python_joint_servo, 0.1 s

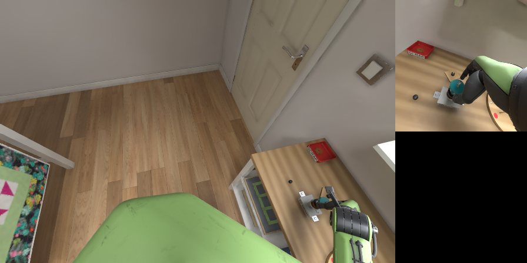R joints -13 31 112 -71 75, 424 -356 121, 19 13 -97, 57 -82 0, 31, tips 15 15 124, 15 78 125, 6 44 74, -10 41 65. Torso joints 870. Base. Camera 109 34 789, 44 26 -86, 51 -86 0
arm.servo_j([-0.227, 0.543, 1.959, -1.243, 1.301])
arm.gripper.move(0.031)
arm.move_thumb(0.015, 0.015, 0.124)
arm.move_index(0.015, 0.078, 0.125)
arm.move_middle(0.006, 0.044, 0.074)
arm.move_ring(-0.010, 0.041, 0.065)
torso.move(0.870)
base.move(0.000, 0.000, 0.000)

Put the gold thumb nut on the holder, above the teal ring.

arm.servo_j([-0.261, 0.594, 1.957, -1.281, 1.358])
arm.move_ring(-0.010, 0.040, 0.066)
